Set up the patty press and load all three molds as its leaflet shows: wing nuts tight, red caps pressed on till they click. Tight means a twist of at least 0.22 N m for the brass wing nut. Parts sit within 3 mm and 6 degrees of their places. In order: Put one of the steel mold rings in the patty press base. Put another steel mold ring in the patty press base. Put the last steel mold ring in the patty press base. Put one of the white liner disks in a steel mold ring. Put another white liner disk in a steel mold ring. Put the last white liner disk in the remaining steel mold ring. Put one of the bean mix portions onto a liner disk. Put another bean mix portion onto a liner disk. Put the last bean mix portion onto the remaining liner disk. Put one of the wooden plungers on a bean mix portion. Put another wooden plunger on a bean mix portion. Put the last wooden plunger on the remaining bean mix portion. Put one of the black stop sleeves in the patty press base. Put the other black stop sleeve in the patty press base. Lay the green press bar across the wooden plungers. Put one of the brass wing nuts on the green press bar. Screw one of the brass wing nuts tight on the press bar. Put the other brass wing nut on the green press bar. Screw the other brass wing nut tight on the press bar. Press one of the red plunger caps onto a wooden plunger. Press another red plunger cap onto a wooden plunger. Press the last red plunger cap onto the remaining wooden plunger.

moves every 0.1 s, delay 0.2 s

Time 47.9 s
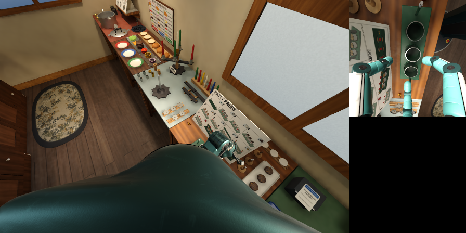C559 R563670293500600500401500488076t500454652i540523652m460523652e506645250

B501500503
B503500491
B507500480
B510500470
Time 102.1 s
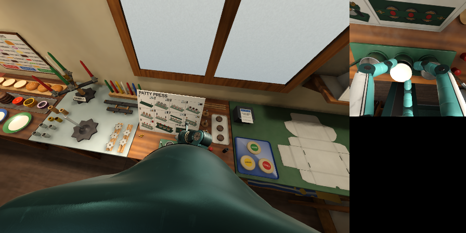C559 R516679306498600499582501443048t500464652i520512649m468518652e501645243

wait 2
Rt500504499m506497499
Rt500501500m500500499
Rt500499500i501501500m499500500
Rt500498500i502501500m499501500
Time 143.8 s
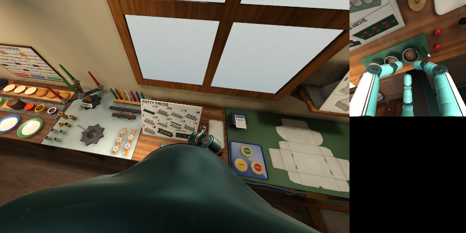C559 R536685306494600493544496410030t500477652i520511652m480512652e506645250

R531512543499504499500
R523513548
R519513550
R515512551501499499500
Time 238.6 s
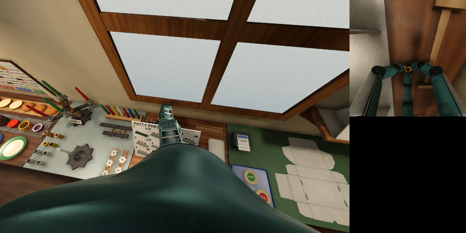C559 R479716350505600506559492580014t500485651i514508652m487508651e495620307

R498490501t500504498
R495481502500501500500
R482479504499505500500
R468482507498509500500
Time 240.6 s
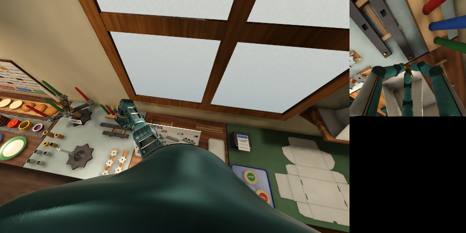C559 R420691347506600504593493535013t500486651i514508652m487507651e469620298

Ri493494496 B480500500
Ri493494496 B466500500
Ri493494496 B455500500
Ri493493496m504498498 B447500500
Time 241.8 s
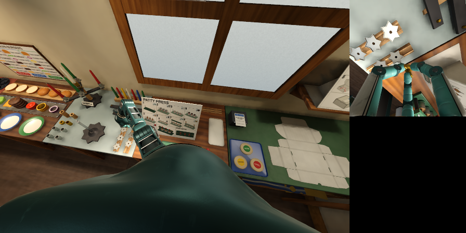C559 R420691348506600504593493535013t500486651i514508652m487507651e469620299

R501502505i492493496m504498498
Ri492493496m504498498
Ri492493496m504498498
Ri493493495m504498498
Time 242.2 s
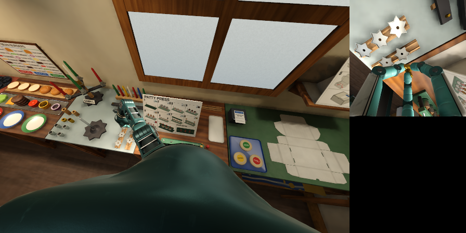C559 R420692347506600503593493535013t500486651i514508652m487507651e469619297

Ri493493495m504498498
Rt501504499i493493495m504498498
Rt501504499i493493496m504498498
Ri493493496m504498498
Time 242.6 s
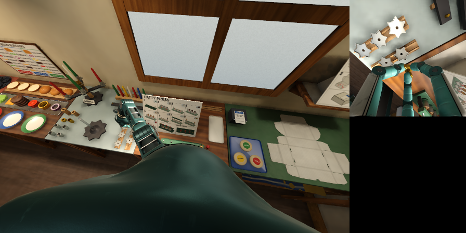C559 R420691348506600504593493535013t500486651i514508652m487507651e469619299

Rt501504498i493493496m504498498
R505499497500501500500t501504498i492492495m504499498
R516499493500503500500t501504498i492492495
R529499489499506500500t501504498i493492495
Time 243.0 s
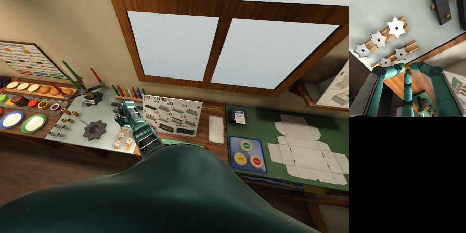C559 R420691347506600503593493535013t500486652i514508652m487507651e470620297

R540498486499508500500t501504498i493492495
R546497484499509500500t501504498i493493495m504499498
R548496481499509500500t501504498i493493496
R547495479499509500500t501504498i493493496
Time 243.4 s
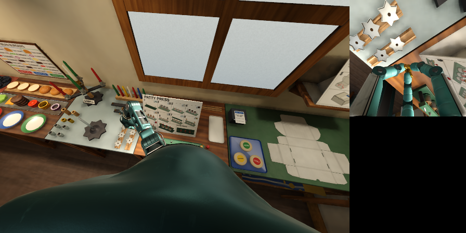C559 R431691343506600502596494528013t500486652i513508652m487508651e479629290

R546494479499509499500t501504498i493493495
R546494479499509499500t501504498i492492495
R546494479500509499500t501504498i493492495
R545494479500509499500t501504498i493493496
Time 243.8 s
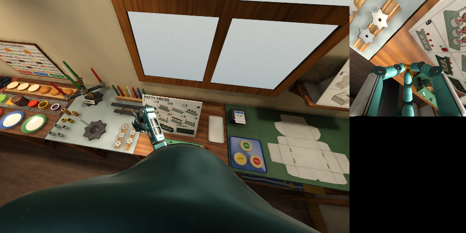C559 R455688333505600500599495513013t500486651i514508651m487508651e494641273

R544493479500509499500t501504498i493493496
R539494481499508499500t501504498i493493496m504499499
R531495484499506498500t501504498i493492495
R520497490500504498500t501504498i493492495m504499498
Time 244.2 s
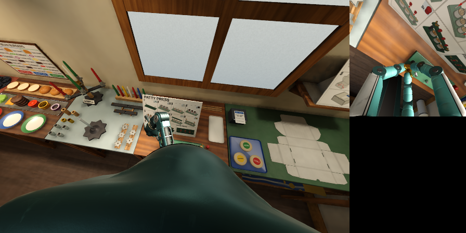C559 R472685325505600500600495500013t500486651i514508652m487508651e500644262

R508499496t501504498i492492495m504499498
Rt501504498i493492496m504499498
Rt501504498i494493496m504499498
Ri493492496m504499499
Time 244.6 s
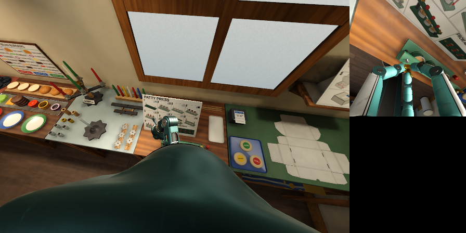C559 R481684320507600500600493494013t500486651i513508651m487508651e502644256

Rt501504498i493492495m504499498
Ri493492495m504499498
Ri493492495m504499498
Ri494492496m504499499
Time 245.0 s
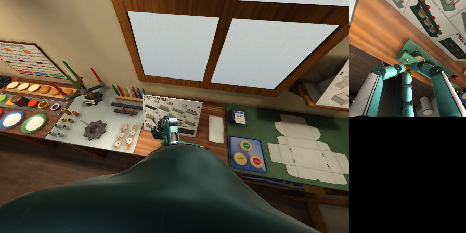C559 R481684320507600499600493494013t500486651i514508652m487508651e502644256

Ri494492496m504499499
Ri493492496m504499499
R500503500i493492495m504499498
R500509500500500499500i493492495m504499498
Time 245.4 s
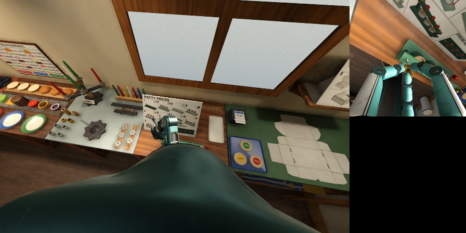C559 R481684320507600499600493494013t500486651i513508651m487508651e502644256

R499512499501500498500i493492495m504499498
R499512499i494492496m504499499
R500511499i494492496m504499499
R500509500i493492496m504499499
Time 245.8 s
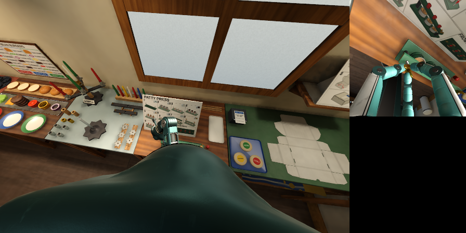C559 R481687320509600500599491494013t500486651i513508651m487508651e502645255

R500506501i493492495m504499498
Ri493492495m504499498
R500500500i493492495m504499498
Ri493492496m504499499
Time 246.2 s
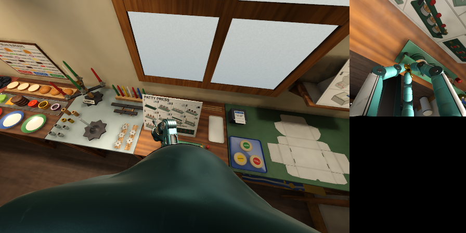C559 R481691320509600500599491494013t500486651i513508651m487508651e502645254

Ri494492496m504499498
Ri494492496m504499498
Ri493492495m504499498
Ri493492495m504499498
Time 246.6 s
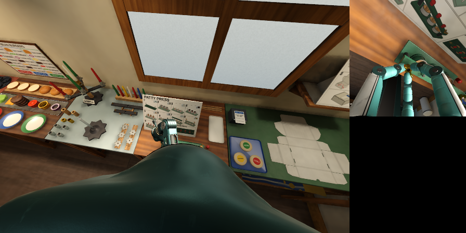C559 R481691320509600500599491494014t500486651i514508652m487508651e502645254

Ri493492496m504499499
Ri494492496m504499499
Ri494492496m504499499
Ri493492495m505499498
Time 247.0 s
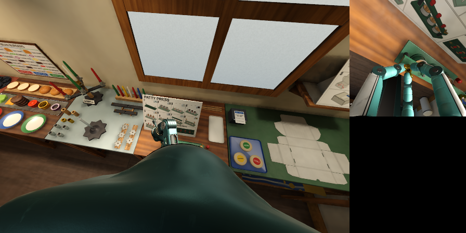C559 R481691320509600500599491494013t500486651i513508651m487508651e502645254

Ri493492495m505499498
Ri493492495m505499498
R500500499i494492496m505499498
R500501499i494492496m505499498
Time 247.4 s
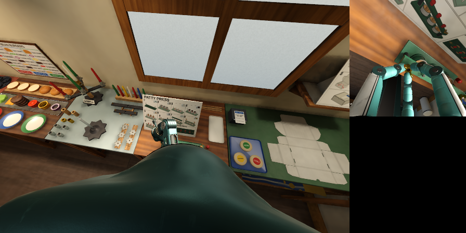C559 R481691320509600500599491494013t500486651i513508651m487508651e502645254

R500503500i494492496m505499498
Rt501503499i493492496m505499498
Ri493492496m505499498
Ri493492495m504499498
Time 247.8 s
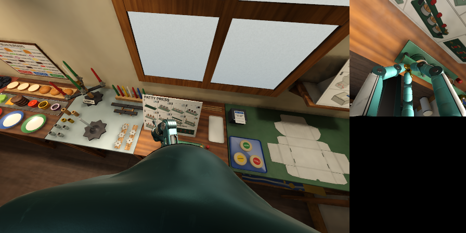C559 R481692320509600500599491494013t500486651i514508652m487508651e502645254

Rt501504498i493492495m504500498
Rt500503499i495493497m503500499
Rt500501500i498498499m501500500
Rt500499500i501500500m499500500
Rt500499500i501501500
Rt500498500i501501500m498501500
Rt500497500i502501500m497501500
Rt500493500i504502500m495503500
Rt500488500i509505500m489506501
Rt500485500i513507500m486508501
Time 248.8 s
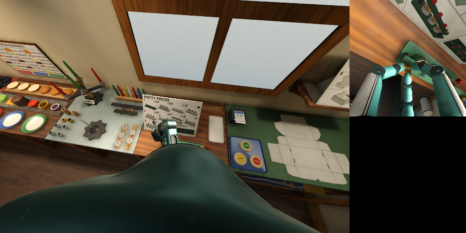C559 R481692320509600500599491494018t500484652i516509652m485509651e502645254

Rm490506501
Rt500493500
Rm498501500
hold
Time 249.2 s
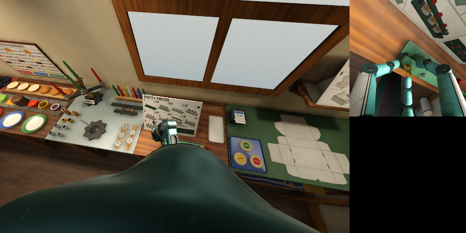C559 R481692320509600500599491494047t500468652i527516652m472516652e502645254

hold
hold
R503498495
R507496492499500499500
R510495494499500498500
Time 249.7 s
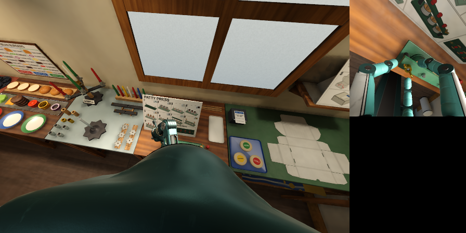C559 R481692319509600500599491494052t500466652i529517652m471517652e502645254

R511496500499500498500
R508498509
R506499518500501499500
R510500516
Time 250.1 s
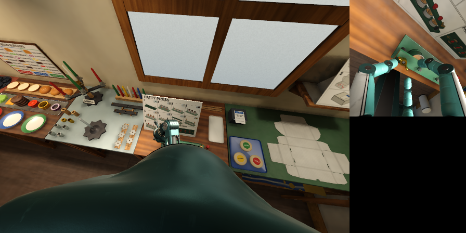C559 R485690318511599499599489494052t500466652i529517652m471517652e503645253

R517500511
R520500501t500502500
R518500491t500504500
R510500482t500505500
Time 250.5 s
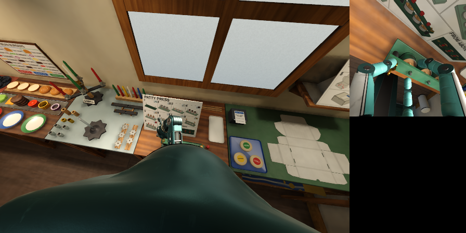C559 R491690323511599499599489493054t500462653i529517652m471517652e503644258

R501501478t500506499
R491501480
R483501486t500502500
R479501498500500500500t500499501
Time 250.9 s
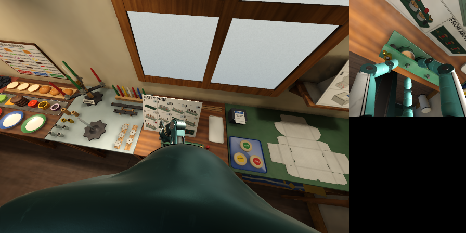C559 R493690316512599499599488493049t500469652i529517652m471517652e503645251

R480501508t500496501
R488501517t500493501
R498501521t500492502
R509500520500501500500t500493502
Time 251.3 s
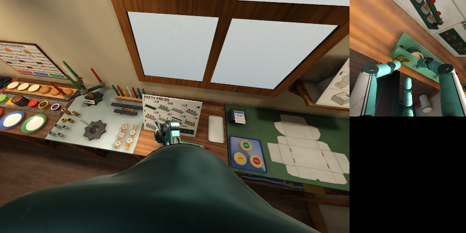C559 R486690317512599499599488493048t500471651i529517652m471517652e503645252

R517500514
R520500502
R519500491t500503499
R511500483t500505499
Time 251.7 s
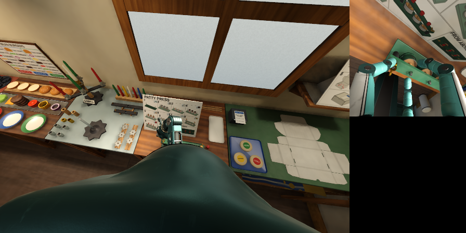C559 R491690323511599499599488492055t500461654i529517652m471517652e503644258

R502501477t500506498
R491501476t500505498
R483501484t500503499
R479501496
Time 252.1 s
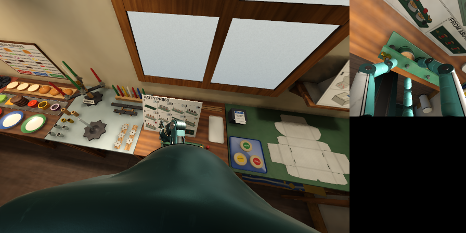C559 R493690316512599499599488491050t500468651i529517652m471517652e503645250

R480501508500500500500t500497501
R488501518t500495502
R497501521t500494502
R508500519t500495502
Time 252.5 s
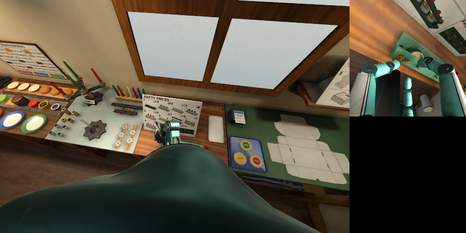C559 R486691318512599499599488492050t500469651i529517652m471517652e503645253

R517500513t500497501
R521500502500501500500
R519500492t500502499
R512500483t500505499
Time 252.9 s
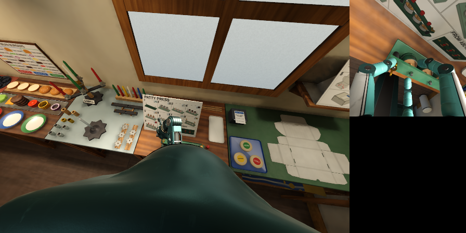C559 R491691323511599499599489491055t500461654i529517652m471517652e503644257

R503501478t500506499
R491501476t500506499
R483500483
R479501494
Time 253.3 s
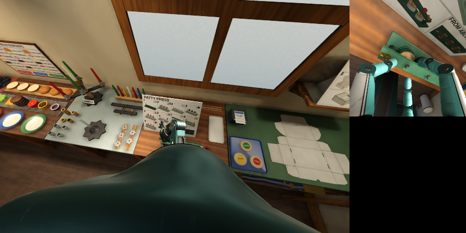C559 R494691317511599499599489490052t500465653i529517652m471517652e503645251

R480501507500500500500
R487501517t500496501
R497501522t500495501
R508500520t500495501
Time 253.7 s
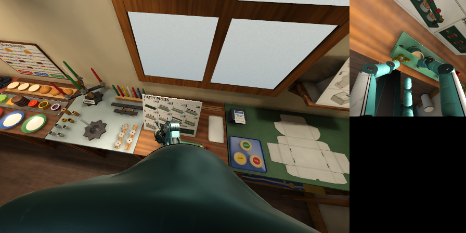C559 R486691317512599499599488490049t500470652i529517652m471517652e503645251

R517500513t500497500
R521500502500501500500
R519500492
R512500484t500505499
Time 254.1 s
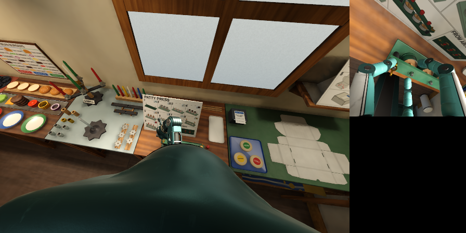C559 R490691323511599499599488490055t500461653i529517652m471517652e503644257

R503501479t500506499
R492501477t500506499
R484501483
R479501493
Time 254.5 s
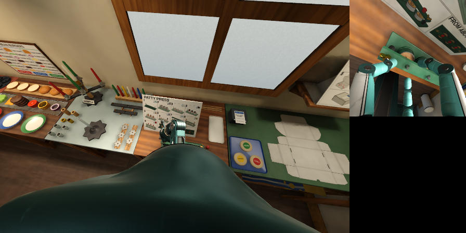C559 R493691316512599499599488489051t500467652i530517652m471517652e503645250

R478501504t500497501
R485501513500500500500t500496501
R494501517500502500500t500495502
R502500514500508501500t500495502
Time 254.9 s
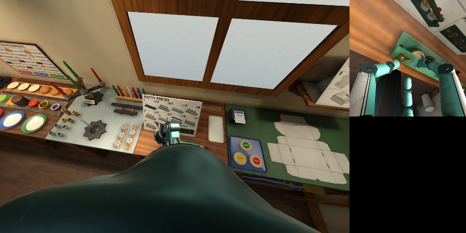C559 R486691317512599499599488489049t500470651i530517652m471517652e503645251

R507499508500515501500t500496501
R510499502501518500500
R510500499501519499500
R510500498500519499500
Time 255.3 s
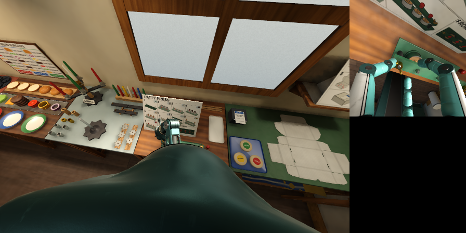C559 R487691320511599496595489471055t500462653i530517652m471517652e503645253

R509500497500519500500t500506499
R509501496501520500500t500508499
R509501495501520499500t500511498
R508501494500520498500t500513498
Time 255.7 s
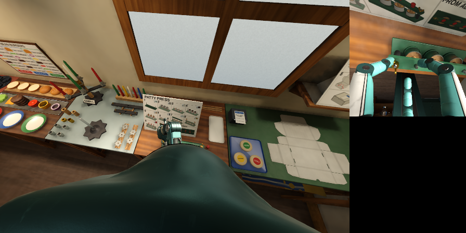C559 R490691319509599493586489449058t500457654i530517652m471517652e504645250

R508501493500520498500t500515497
R507501493500520499500t500518496
R506501494500519499500t500520496
R508501495500513498500t500522495
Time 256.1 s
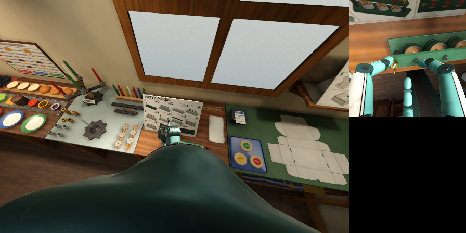C559 R490691316506599492568490428059t500455654i530517652m471517652e505645244

Rt500524494
Rt500525494
R511501496499502498500t500527493
R511501496t500528492
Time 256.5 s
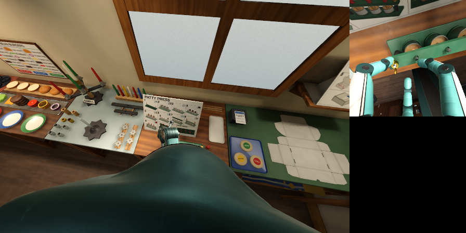C559 R489691315505600492558490419058t500457654i530517652m471517652e506645241

Rt500528492
Rt500529491
Rt500530490
Rt500530490
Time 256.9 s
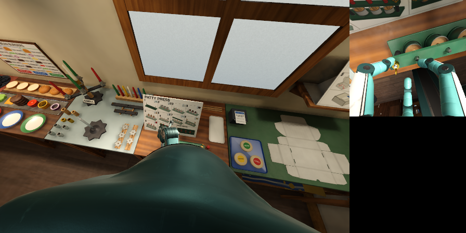C559 R489691315505600491559490420056t500459654i530517652m471517652e506645241

Rt500531489
R510500495t500515495i498499500m503498500
R504499499t500506498i496498500m504498500
R499496502t500503499m504498500
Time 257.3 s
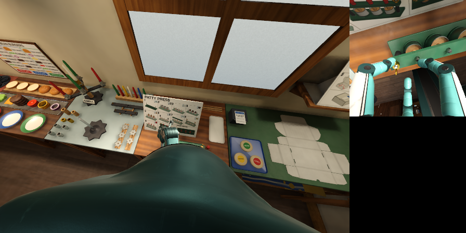C559 R489691315505600491558490419055t500461653i529517652m471517652e506645241

R496488503t500502499i496498500m504498500
R498483501i499500500m501500500
R510485497500502500500t500511497i489494496m511494496
R525488494500504501500t500522493i475486487m525486487
